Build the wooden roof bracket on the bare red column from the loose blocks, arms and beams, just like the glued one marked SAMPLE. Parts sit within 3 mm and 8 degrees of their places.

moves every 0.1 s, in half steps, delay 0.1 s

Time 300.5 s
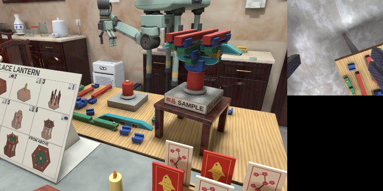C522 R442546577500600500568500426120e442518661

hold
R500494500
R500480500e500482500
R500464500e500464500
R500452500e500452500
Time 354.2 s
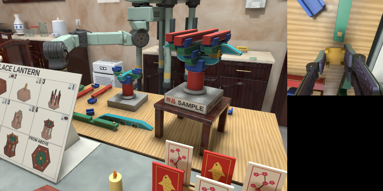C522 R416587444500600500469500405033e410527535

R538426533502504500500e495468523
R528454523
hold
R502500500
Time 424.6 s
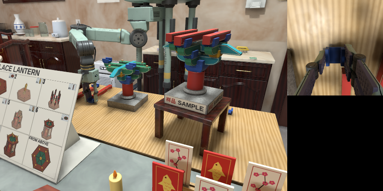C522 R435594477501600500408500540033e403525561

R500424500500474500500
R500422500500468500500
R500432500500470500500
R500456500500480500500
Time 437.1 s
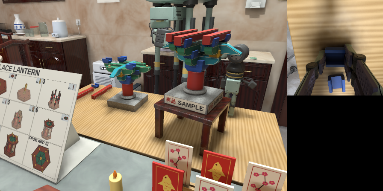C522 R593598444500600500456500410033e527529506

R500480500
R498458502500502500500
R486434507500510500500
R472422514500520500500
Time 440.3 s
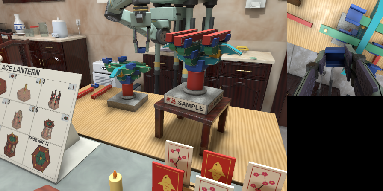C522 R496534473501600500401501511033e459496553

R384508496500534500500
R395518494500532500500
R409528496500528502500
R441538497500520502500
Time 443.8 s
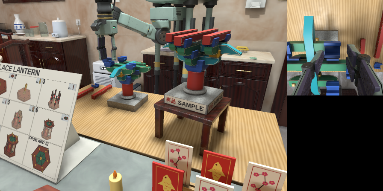C522 R459539472500600500410500544044e453498561

R437496588500506498500
R434508592
R436518592502504500500
R438526591502504500500
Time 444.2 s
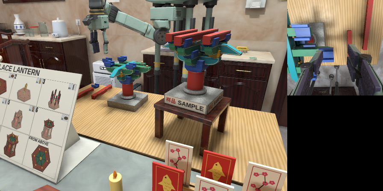C522 R448537487500600499411501547047e449498575

R443536589502504500500
R447548586500504500500e480534586
R454560584500504500500
R462568577500504498500
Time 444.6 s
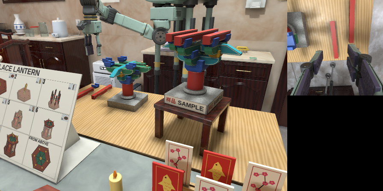C522 R435546508500600499413500549047e443505598

R469580573502504500500
R477586566502506500500
R480594561
R483594556500504500500
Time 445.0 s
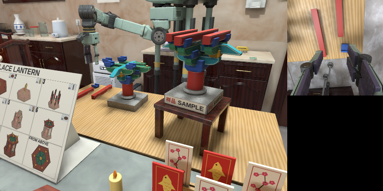C522 R429563522500600500415500552047e442514612

R486594550500504500500
R491590541500504500500
R494578527
R497562514500502500500
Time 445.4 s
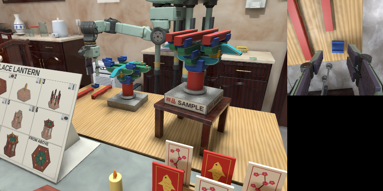C522 R427579531500600500416500554047e443521620

R499538506
R500518500
hold
hold
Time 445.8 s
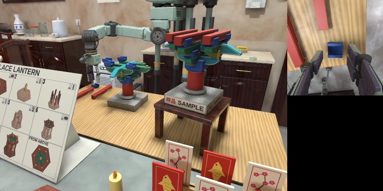C522 R426589533500600500416500555047e443525622

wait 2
R500512500
R500524502
R502534500
R500534500
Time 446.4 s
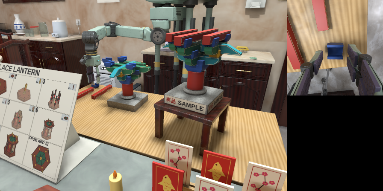C522 R426591533500600500416500555047e443526622

R500528500
R500520500500500500477
R500510500
R500506500
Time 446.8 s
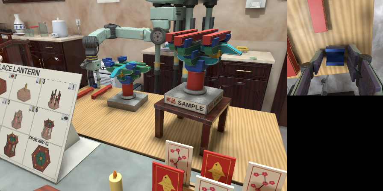C522 R426597533500600500416500555046e442529622

hold
hold
hold
R500498500
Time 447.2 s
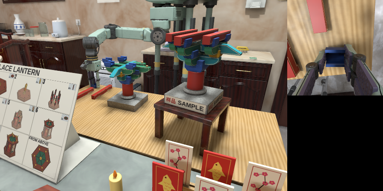C522 R426597533500600500416500555033e442529622

R500480500
R502456498
R516432493
R532420485500498500500e500468490
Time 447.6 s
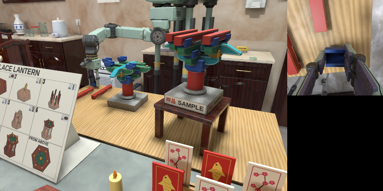C522 R426593533500600500416500555033e443527622

R549422476e499468479
R553434473500498498500e499466477
R539462482e500476484
R516486491500498498500e499492494
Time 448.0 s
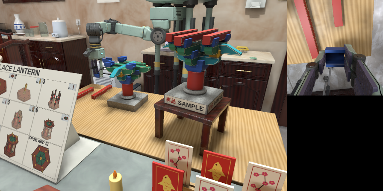C522 R435578529500600500416500554033e443520619

hold
hold
hold
hold
R513488495
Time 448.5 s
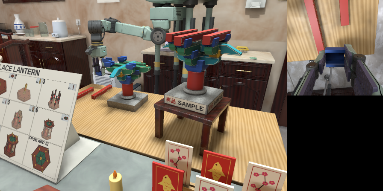C522 R437576528500600500415501553033e443519618

R530472486
R551456475500498502500
R567446466500496500500
R579440461
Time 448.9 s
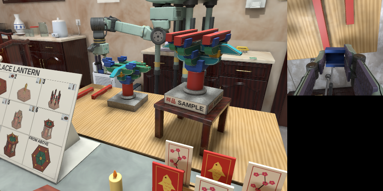C522 R442571525500600500415500553033e443516616

R583436460500496498500
R587434458500496500500
R587434458500496500500
R585436460500496498500
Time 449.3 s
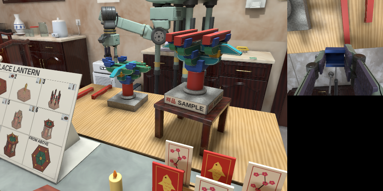C522 R459558517500600500414500550033e443507605

R586434458500496498500
R587434458500496498500
R588434457500496500500
R586436454500496500500e519478418
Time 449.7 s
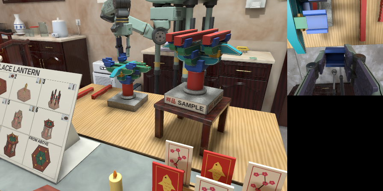C522 R477545509500600500412500548033e446497592

R584442447e517496407
R581456434500496498500e525494401
R566478425
R544514426498496500500
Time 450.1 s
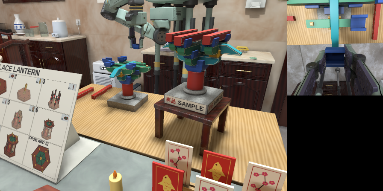C522 R496532496500600501411500545033e453492569

R523546434
R505560458498498500500
R500552484
R498532498
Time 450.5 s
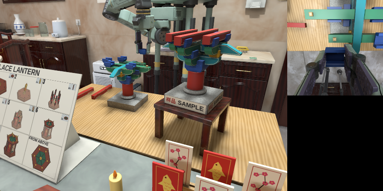C522 R501539485500600501410500544033e455495561

hold
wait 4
R498500500
hold
hold
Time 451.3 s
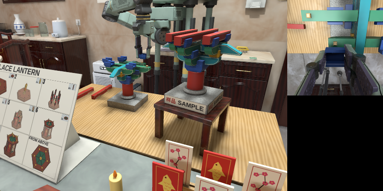C522 R500543485500600500410500544033e455496561

hold
R494502488
R491504477
R490508479
R494512488
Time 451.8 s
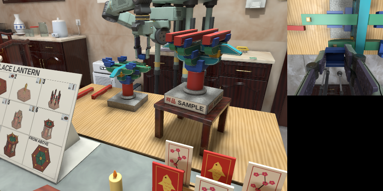C522 R499544482500600500410500544033e455497559

R499516496
R500516498
R500514500
R498510500
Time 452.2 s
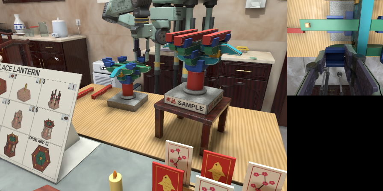C522 R499547481500600500410500544033e455498559

hold
hold
R500500500500498500500
hold
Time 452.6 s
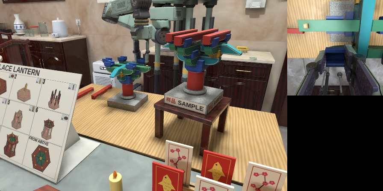C522 R498548481500600500410500544033e454499559

hold
R500500500500500500515
R500500500500500500511
hold
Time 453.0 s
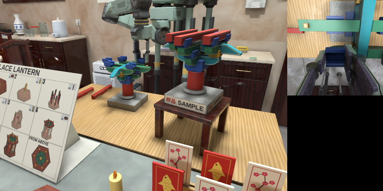C522 R498548481500600500410500543034e454499559

hold
R500498500
R500480500
R504460499
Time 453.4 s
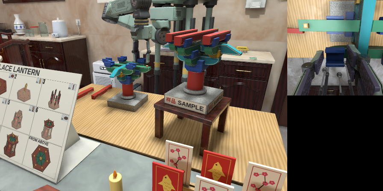C522 R498548481500600500410500543044e454499559

R529450490
R558458478500498500503
R588482467
R604508460500498500500e545514422
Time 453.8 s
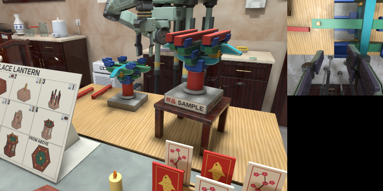C522 R506539478500600500410500543045e461494552

R608526459500498500500e545536412
R606532459500496500500e552532417
R606532459e560516427
R607532461498498500500
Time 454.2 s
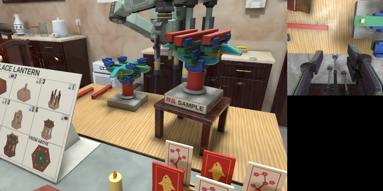C522 R525543470500600501409499541047e469498539

R608536459498498500500
R606540459498496500500
R604544460
R599550461498498498500
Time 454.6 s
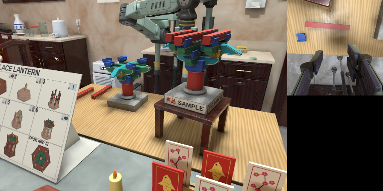C522 R547550462499600501408499539047e484501525

R595560462498498498500
R588570465498496500500
R577580468
R565592474498498500500
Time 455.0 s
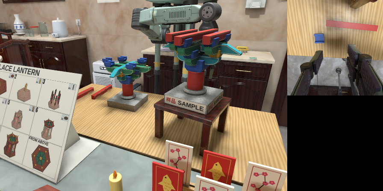C522 R567562455500600501407500538047e500507515

R545596482498498498500
R527594488
R512580492498498500500
R505562497
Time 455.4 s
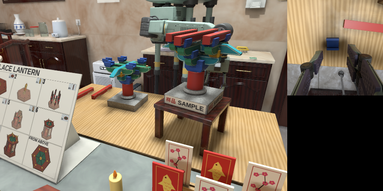C522 R578583451500600501407500536047e509519509

R500530500
R498512500
hold
hold
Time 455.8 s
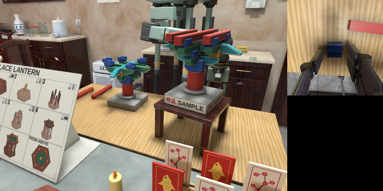C522 R578589451500600500407500536047e509521509

R500512500
R500524500
R500534500
R500534498
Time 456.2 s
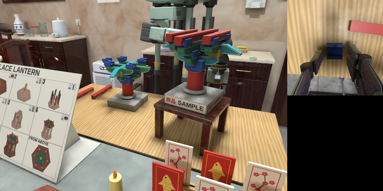C522 R578591450500600500407500536047e509522508

R500528498
R500520500500500500477
R500512502
R500506500
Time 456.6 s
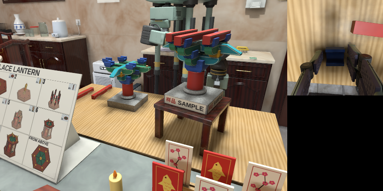C522 R578597450500600500407500536047e509525508

hold
R500500500
hold
R500496500
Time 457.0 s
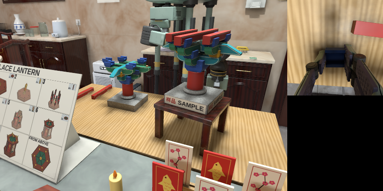C522 R578598450500600500407500536033e509525508

R500478500
R498456500
R489432504
R476416505500502500500
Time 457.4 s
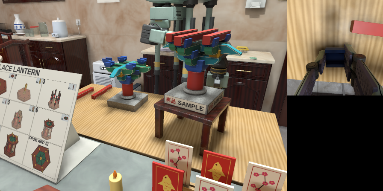C522 R578592450500600500407500536033e508521509

R461412510
R453424510500502500500
R466456507
R487484503502502500500
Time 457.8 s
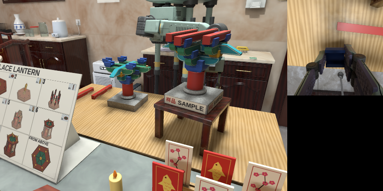C522 R570575452500600499407501537033e501513512

hold
hold
R485486503
R466470507
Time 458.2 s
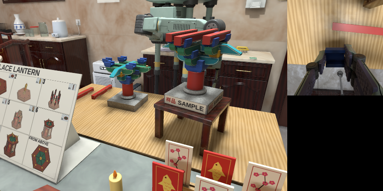C522 R569574452500600500407500538033e502513512

R444452512500502500500
R428444518
R415438520500502500500
R407438522500504500500e435476543
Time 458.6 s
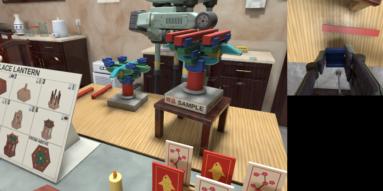C522 R559566455500600499408500538033e493508517

R402440523502504500500
R401444522
R399442522502502500500
R398442524502504500500
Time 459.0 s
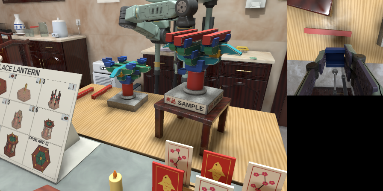C522 R537552459500600499408500540033e477502529

R398446524
R398450524502504500500
R401460522
R411476521
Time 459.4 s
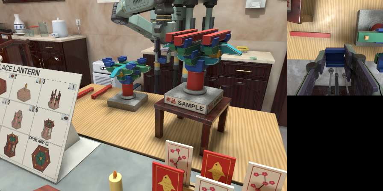C522 R519542464501600500409501542033e469499538

R442506513500502502500
R470528505
R491526502
R498512500
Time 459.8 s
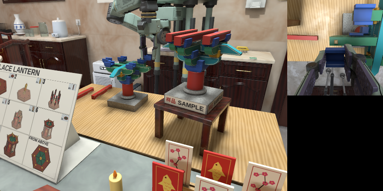C522 R505543467500600500410500544033e463500545

hold
hold
hold
R494502488
R491504477
